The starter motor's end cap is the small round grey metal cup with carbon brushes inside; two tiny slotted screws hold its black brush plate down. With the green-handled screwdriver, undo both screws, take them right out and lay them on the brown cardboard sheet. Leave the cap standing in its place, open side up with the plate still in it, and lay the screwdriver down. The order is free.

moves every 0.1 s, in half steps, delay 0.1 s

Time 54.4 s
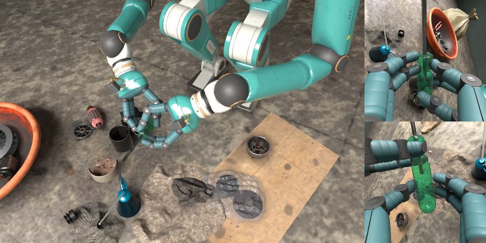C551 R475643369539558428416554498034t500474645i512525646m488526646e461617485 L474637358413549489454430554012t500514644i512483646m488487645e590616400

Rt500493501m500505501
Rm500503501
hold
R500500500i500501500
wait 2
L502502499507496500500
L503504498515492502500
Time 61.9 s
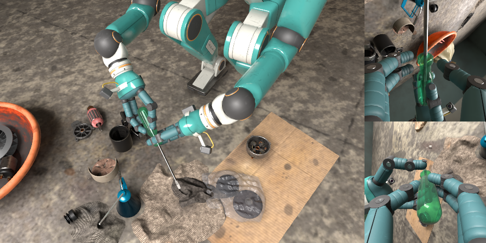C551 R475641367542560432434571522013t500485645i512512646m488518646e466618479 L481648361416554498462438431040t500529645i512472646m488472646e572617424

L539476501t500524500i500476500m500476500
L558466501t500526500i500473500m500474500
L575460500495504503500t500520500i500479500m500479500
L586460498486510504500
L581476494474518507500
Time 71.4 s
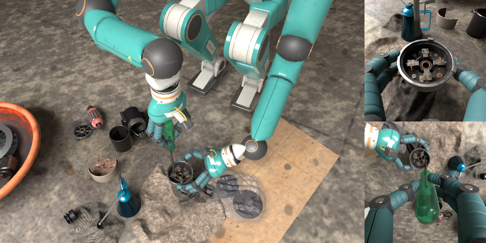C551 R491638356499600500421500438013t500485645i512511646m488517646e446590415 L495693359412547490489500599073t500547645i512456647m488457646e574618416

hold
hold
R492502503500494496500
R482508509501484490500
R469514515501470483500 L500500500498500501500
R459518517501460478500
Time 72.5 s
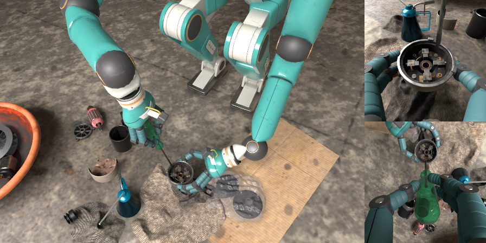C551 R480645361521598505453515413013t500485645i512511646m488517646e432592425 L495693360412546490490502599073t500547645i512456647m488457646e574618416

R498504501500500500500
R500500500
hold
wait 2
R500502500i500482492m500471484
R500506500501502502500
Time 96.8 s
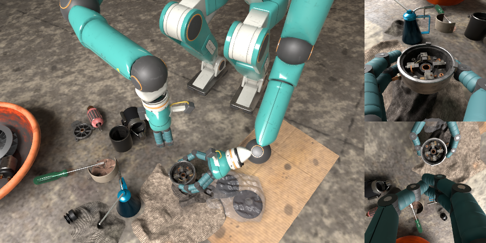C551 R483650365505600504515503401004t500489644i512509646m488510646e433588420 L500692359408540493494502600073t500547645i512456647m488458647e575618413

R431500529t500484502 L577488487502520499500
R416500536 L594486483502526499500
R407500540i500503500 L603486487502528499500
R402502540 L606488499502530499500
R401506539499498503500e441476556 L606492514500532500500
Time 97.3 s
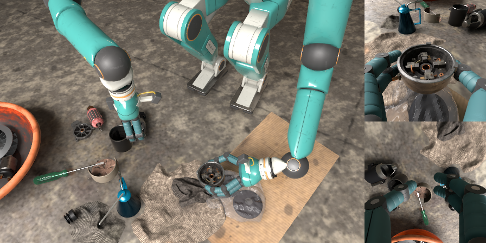C551 R459650375505600504515503401027t500477645i512521647m488521646e417585434 L527689357410541517519501598073t500547645i512456647m488458647e591616403

R403512533497498507500 L601496529500534500500
R402520529495496510500 L596498543502536499500
R403528523491494515500 L591500554502534499500
R405538518488492519500 L585504560499534498500
R409548510486490523500 L581508565499534498500
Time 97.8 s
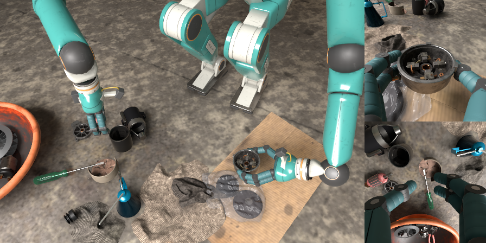C551 R435657380494600497519498402027t500477645i512521647m488521646e407581448 L550688370419542542546500589073t500547645i512456647m488458647e603612398

R412556503484488524500 L571516571499532498500
R416562501484488527500 L549532578499528498500
R423568499484490524500 L524546575499524498500
R435578494487492517500e514520503 L505550561499516498500
R448582488491494513500 L499546539499508498500
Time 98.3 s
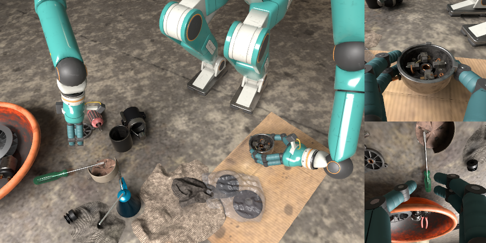C551 R412675380475595483530491405027t500477645i512521647m488521646e407584453 L561698389432543559566501575073t500547645i512456647m488458647e603612398

R463578486 L498540520
R478566488 L498530504
R489544490 L499520498
R496524493 L502512499
R498510497 L500506500
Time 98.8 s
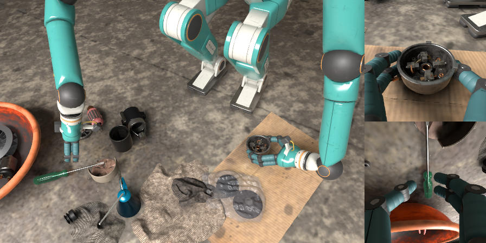C551 R406690377473594481531490405027t500477645i512521647m488521646e414590448 L561705392432543560567501575073t500547645i512456647m488458647e595613390

hold
hold
R501510497 Lt500470495i500527495m500523496
R500524496 Lt500487499i500511499m500510499
R501544490 Lt500501500i500499500m500499500
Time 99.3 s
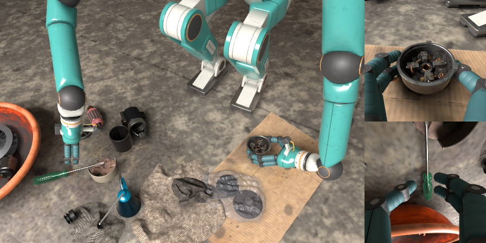C551 R406693376473594481531490406027t500477645i512521647m488521646e416592447 L561705392433543560567500574073t500547645i512456646m488458647e594613390

R499558487500502500500 Lt500502500i500498500m500498500
R494556487 Lt500503500i500498500m500497500
R491544489 Lt500503500i500497500m500497500
R493532493 Lt500509500i500490500m500489500
R495522496 Lt500510500i500489500m500488499
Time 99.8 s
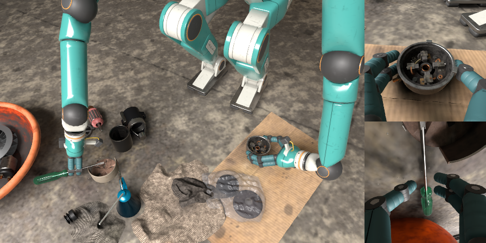C551 R405706373473594481530490405027t500477645i512521647m488521646e429597437 L561705392433543560567500575085t500553645i512450647m488451648e595613391

R496510498 Lt500506500
R499504498
hold
hold
R498500501501500497500t500501500
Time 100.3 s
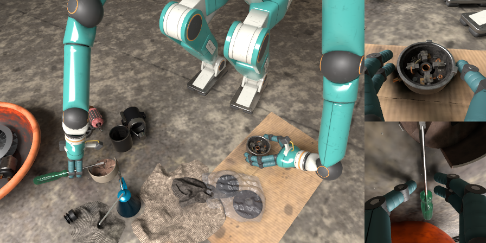C551 R404707373472594481530490405027t500477645i512521647m488521646e432598435 L561705392433543560567500575099t500559645i512442646m488443647e595613391

R497500499502498492500
R497502499504498488500
R499502498505498485500
R500504500504500488500
R502504499502500489500
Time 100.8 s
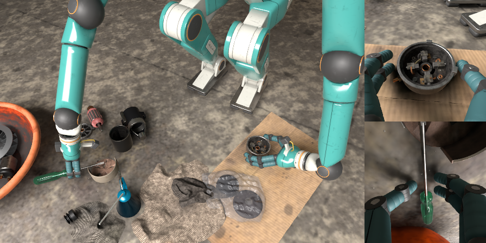C551 R403707373483597484530490405026t500478645i512521647m488521646e434597430 L561705392433543560567500575100t500559645i512442646m488443647e595613391

hold
Rt500499501
hold
hold
R504504502t500505500i500495500m500495500
hold
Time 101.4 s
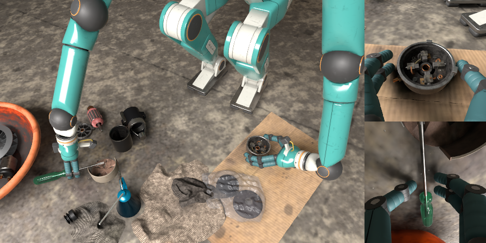C551 R403707373485598485530490405025t500478646i512520647m488520646e436596427 L561705392433543560567500575100t500559645i512442646m488443647e595613391

Rt500505500i500495500
Rt500505500i500495500m500495500
Rt500506500i500495500m500495500
Ri500495500m500495500
Rt500507499i500495500m500495500
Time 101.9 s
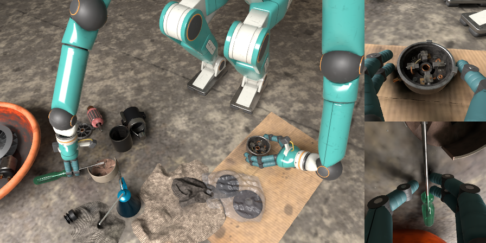C551 R403707374484598485530491405015t500481646i512513647m488513647e436596428 L561705392433543560567500575100t500559645i512442646m488443647e595613391

Rt500507499i500495500m500495500
Rt500507499i500495500m500495500
Rt500507499i500495500m500495500
Ri500496500m500495500
Rt500502500i500499500m500499500
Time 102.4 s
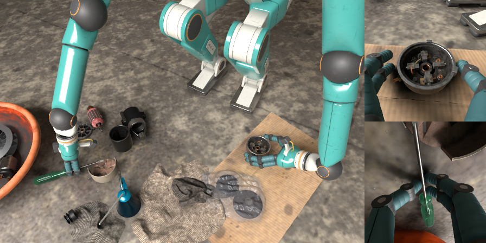C551 R403707373485598485530490405003t500486646i512506647m488507647e436596428 L561705392433543560567500575100t500559645i512442646m488443647e595613391

Rt500513495i500492496m500491496
Rt500524488i500483491m500483491
Rt500531481i500478487m500477487
hold
Ri500477487m500477487
Rt500528483
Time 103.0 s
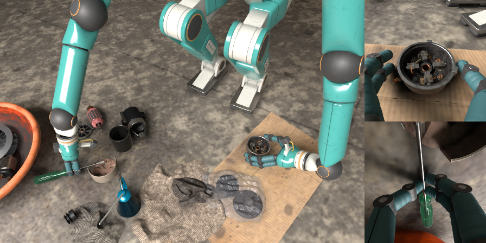C551 R404708373485598484530489405000t500490645i512505646m488505646e436596428 L561705392433543560567500575100t500559645i512442646m488443647e595613391

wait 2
R500496500 L500492500t500503500i500497500m500496500
R500490500 L500482500
R500484500t500526485i500478488m500479488 L501470502i500497500
R501480502t500520490i500482491m500483492 L500462500500500500500m500499500
R499480503i500483491m500484492 L500460500
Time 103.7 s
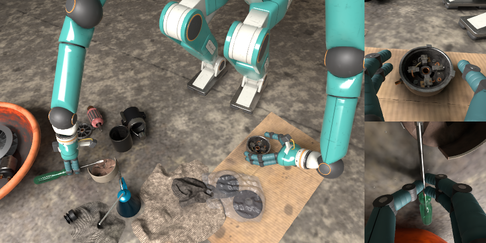C551 R404705373485598484530489405000t500490645i512505646m488505646e429596434 L561700392433544560567500574105t500562645i512440647m488439647e603612399

R498480501e469486515 L500460500
R500482500e473486510 L501466502
R500484500e482492509 L501476502
Ri500482491m500488494e493498507 L500486500
hold
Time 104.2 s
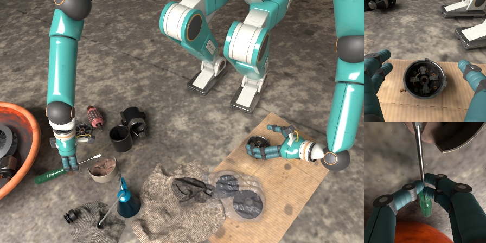C551 R404700373485598484530489405000t500490645i512505646m488503645e424593437 L561692392433544560567500574106t500562645i512439647m488439647e609610406

R500500500
hold
R500500500502498499500 L499500498
R499500506502494499500 L502496492
R497498514500488500500 L505490482
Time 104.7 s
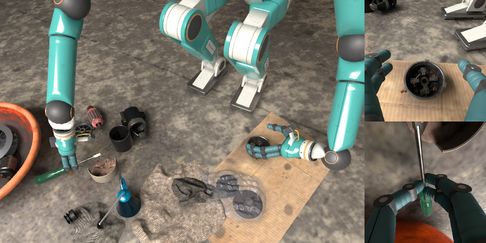C551 R404700373485598485531490406000t500490645i512505647m488503645e423593437 L561691392433544560567500574106t500562645i512439647m488439647e609610406

R495500522500482500500 L510482468
R494502525500480500500 L515472453
R497502528500478500500 L519462436
R496500531500476500500 L520456426500498500500
R499502532500478500500 L511452420500490500500
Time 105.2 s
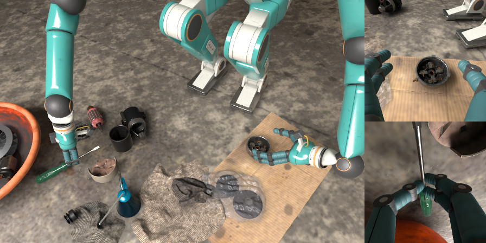C551 R403700380488598482548490413000t500490645i512505647m488503645e417592445 L565684379433544560567500575106t500562645i512439647m488439647e612608398

R499504529500480500500 L502450421499480498500
R502508529502482499500i500481489 L491450423499472498500
R503512527501484497500 L484450425499464498500
R506516525499486498500 L477450427499460498500
R506518525500488500500 L477452430500460500500
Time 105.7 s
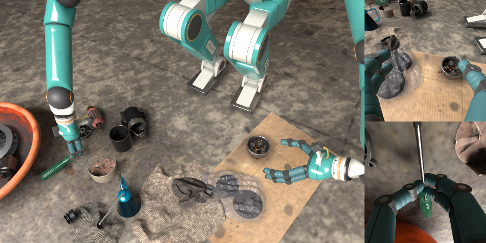C551 R403703388492598479563489423000t500490645i512505647m488503645e415592452 L562669355420546538543500590106t500562645i512439647m488439647e615606398

R507518522502490499500 L479458437500466500500
R506518520502492499500m500489495 L484464449499472498500
R508516516500492500500t500512493i500491495m500490495 L486474464499480498500
R506514513500494500500t500507497i500495498m500495498 L492486479500488500500
R505514511t500503499i500497499m500498499 L496494490
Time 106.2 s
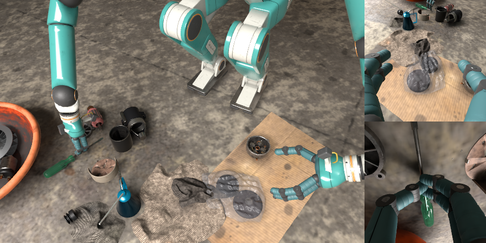C551 R404706392493597479569489428000t500496642i512501644m488500644e415593454 L558661343414547520522500597106t500562645i512439647m488439647e616606400

Rt500499501i500499501m500501501 L498498497500498500500
Rm500500501
Rt500502499i500498500m500499500
R503510508t500500499i500499500m500499500
R503506508t500494501i500507502m500506501
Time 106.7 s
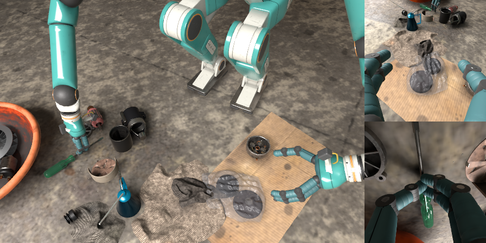C551 R405706392494598479569489429000t500494643i512501645m488502645e415593454 L558660342414547518521500598106t500562645i512439647m488439647e616606400

R503500508t500483503i500520503m500519502
R499494503t500476502i500521501m500527501
R499486498t500480501i500523500m500523500
R498482497
R497480495
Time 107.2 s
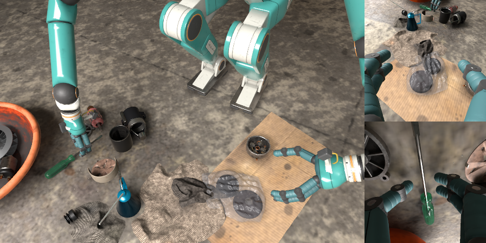C551 R405704393494598479569489428044t500468646i512529646m488530646e413592456 L558660342414547518521500598106t500562645i512439647m488439647e616606400

R488474489t500499500
R481472481501500502500
R473476472500500504500
R465484468502500506500
R463494464501500509500
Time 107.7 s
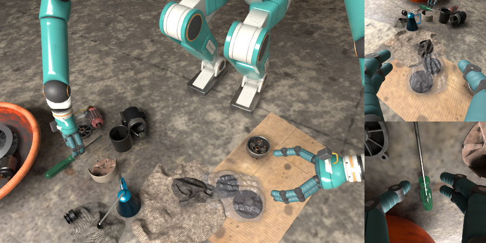C551 R399698387491598480569492428046t500468646i512531646m488531646e412589452 L558660342414547518521500598106t500562645i512439647m488439647e616606400

R465500463501500509500
R473502472503500508500
R482502483502500506500
R492500491
hold
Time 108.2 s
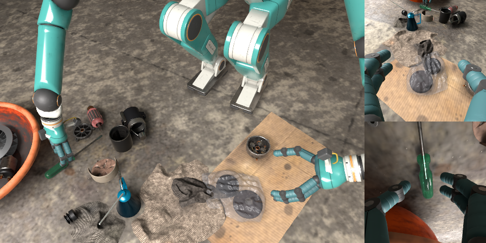C551 R392698381485597481570497428046t500468646i512531646m488531646e416590445 L558660342414547518521500598106t500562645i512439647m488439647e616606400

hold
hold
R495504496498500504500
R491510489494498509500
R484518479489494512500
R480524475488492515500
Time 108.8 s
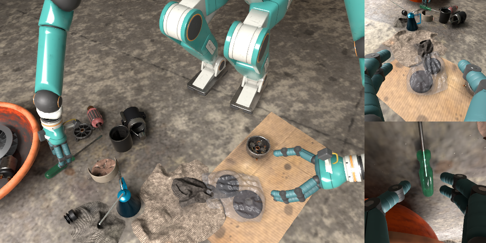C551 R390700378480595476571497430046t500468646i512531646m488531646e418592443 L558660342414547518521500598106t500562645i512439647m488439647e616606400

R485526481491494513500
R494526490
R496522498498498501500
R500516500
R501508502
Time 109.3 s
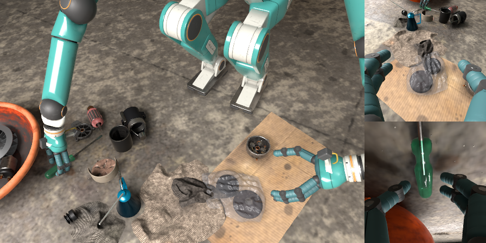C551 R388706376477593471574498433046t500468646i512531646m488531646e431596433 L558660342414547518521500598106t500562645i512439647m488439647e616606400

hold
hold
hold
Rt500509500i500492500m500492500
Rt500512500i500488500m500488500
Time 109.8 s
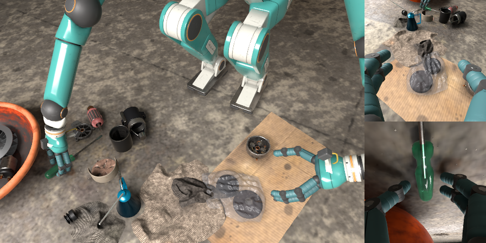C551 R388706376476593471574498433038t500472646i512527646m488527646e431596433 L558660342414547518521500598106t500562645i512439647m488439647e616606400

Rt500512500i500488500m500489500
Rt500513500i500488500m500488500
Rt500501500i500498500m500498500
Rt500511495i500492496m500494497
R500502500t500522488i500482492m500486493
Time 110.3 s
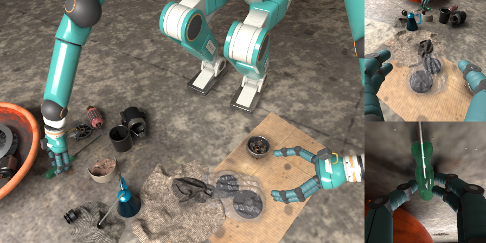C551 R388706376476593471574498433019t500482645i512520646m488516645e431596433 L558660342414547518521500598106t500562645i512439647m488439647e616606400

Rt500529484i500476490m500480491
Rt500527485i500477490
Rt500527485i500475489m500479491
Rt500527486
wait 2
R498490497498500501500
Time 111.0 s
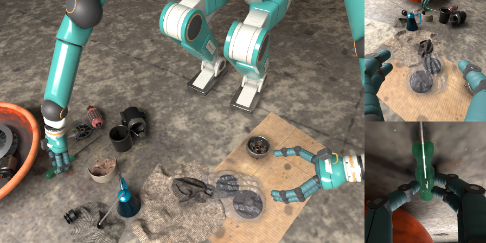C551 R388707376476593471574498433017t500484644i512520646m488516645e432596432 L558660342414547518521500598106t500562645i512439647m488439647e616606400

R500480500
R502468506e427470549
R504458507502500499500
R503462508
R503474505
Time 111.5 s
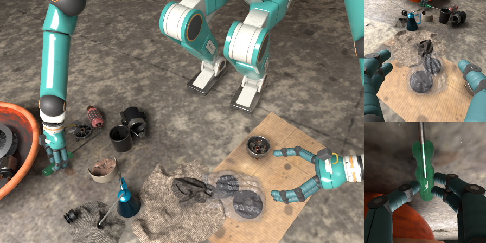C551 R389699376476593471574498433017t500484644i512520646m488516645e416590443 L558660342414547518521500598106t500562645i512439647m488439647e616606400

R501488502
hold
R500498500
hold
hold
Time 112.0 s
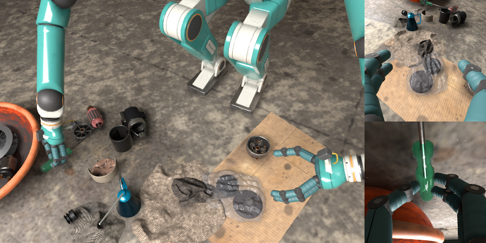C551 R389696377476593471574498433017t500484644i512520646m488516645e414589445 L558660342414547518521500598106t500562645i512439647m488439647e616606400

R503490501 L496498500501500502500t500495500i500504500m500504500
R504476502 L488494500503500501500t500487500i500512500m500512500
R508452505 L484490501504500500500i500512500m500512500
R511430507 L479488501507502500500i500512500m500512500
R519410507499504498500 L472486501509502499500t500496500i500512500m500512500
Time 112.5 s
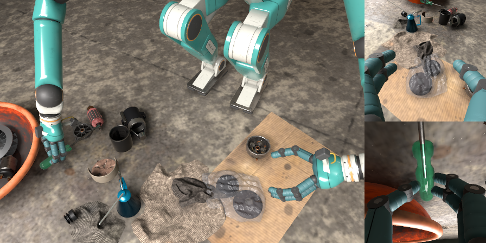C551 R390689377476593471574498433017t500484644i512520646m488516645e407583451 L555659342414546520521498598084t500550645i512450646m488450647e615607400

R526402507500510493500e453442534 L463480502511502498500t500497500i500512500m500512500
R542408502501524483500e464448522 L457476503512504500500t500494500i500512500m500512500
R556422498501536471500e478464509 L453474501514504500500t500492500i500512500m500512500
R565444494503546463500 L449472502516504499500t500491500i500505500m500505500
R565462490502552458500 L447470503516504499500t500489500i500505500m500505500
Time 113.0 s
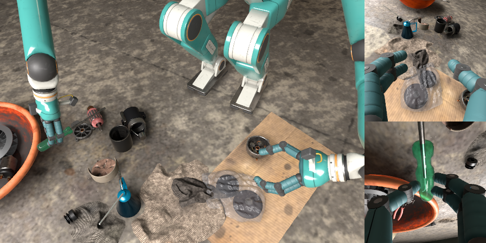C551 R401666379485596476557489419017t500484644i512520646m488516645e399572457 L544653343415544527524486596058t500542645i512467647m488467647e612608396

R568474488501554457500t500526487i500474489 L446470504516504499500t500496500i500501500m500501500
R566480489502554458500 L447470503516504499500t500493499i500508499m500508499
R566482489502554458500 L446470501516504499500t500497500i500502500m500502500
R566482492502554458500 L446470501516504499500t500495500
R566480492500552460500 L446470504516504499500t500491499i500505499m500505499
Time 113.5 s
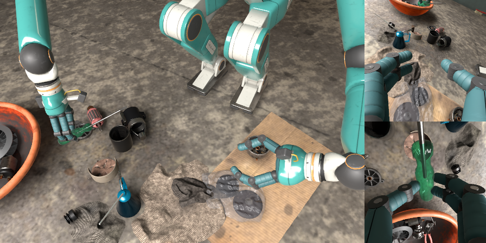C551 R420659376512597479502479402017t500484644i512519646m488516645e401575457 L529644343416540537527471592043t500533645i512472646m488472646e605609389

R564482493500552460500 L446472504517504501500t500498500i500499500m500499500
R563482491500552460500e505514516 L446470504517504501500
R563482491503552460500 L446470501514504500500
R564482493503554460500 L446470501514504500500
R567482493500554460500 L446472504516504499500
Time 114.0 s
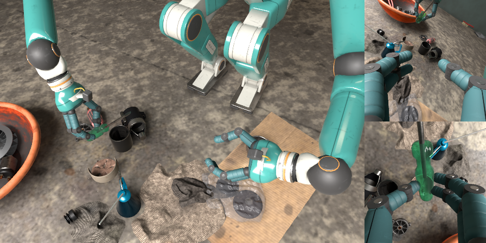C551 R438653374535589469449490415017t500484644i512519646m488516645e403580462 L515636344418533546531458585041t500530645i512472646m488472646e596610382

R567482493500554460500 L445474506516502499500
R566484492500554460500 L444476509514502500500
R566484492500554460500 L445482511512502500500
R567482493500554460500 L443488515511502498500
R570482494500552460500 L445492518509502499500
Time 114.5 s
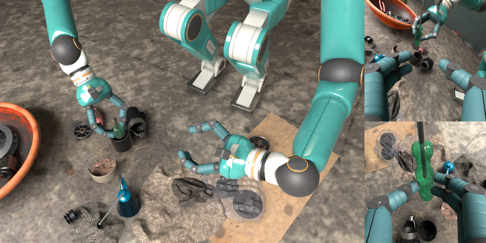C551 R458648371545572447413522456017t500484644i512519646m488516645e409590472 L498630347419527553533446577042t500530645i512472646m488471646e586611378

R570484494500552460500 L449496520507502500500
R565486494503550463500 L456502523
R556486495502544466500 L464508522
R542488495500534474500 L471508518
R528492496499524484500 L477506517
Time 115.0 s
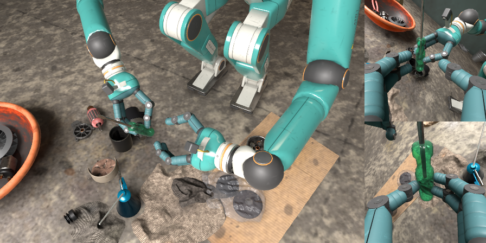C551 R474643369540559430414551493017t500484644i512519646m488516645e429606482 L486630353420525554533443575042t500530645i512472646m488471646e579612379

R513496499500512493500 L484506512
Rt500526487i500474488 L488504507
hold
hold
L501500502
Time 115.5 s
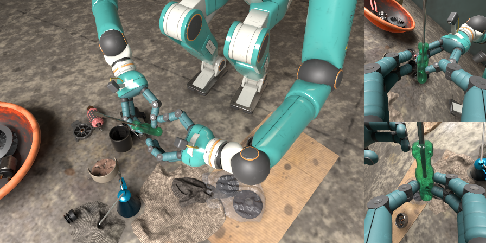C551 R475643369538557428416554498017t500484644i512519646m488516645e433608483 L484631354420525554533443575042t500530645i512472646m488471646e578613380

hold
L498502501
L495504503
L488506507501498502500
L476512515502498503500
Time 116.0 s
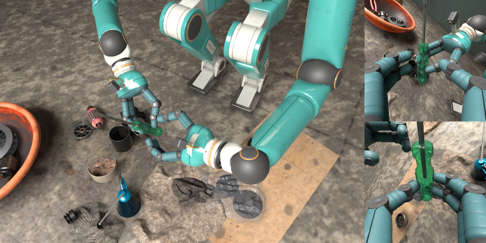C551 R475643369539557428416554498017t500484644i512519646m488516645e433608483 L483632355420525554533443575042t500530645i512472646m488471646e577613381

L465518520502498503500
L462516522
L466510521501498502500
L475506516
L483504511
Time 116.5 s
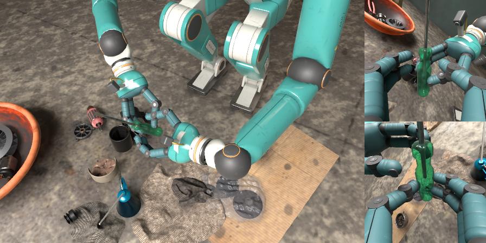C551 R475643369539557428416554498017t500484644i512519646m488516645e433608483 L474636361418522553534443575042t500530645i512472646m488471646e571614384

L492502505
hold
hold
Lt500496500i500504500m500504500
Lt500489500i500512500m500512500
Lt500489500m500512500
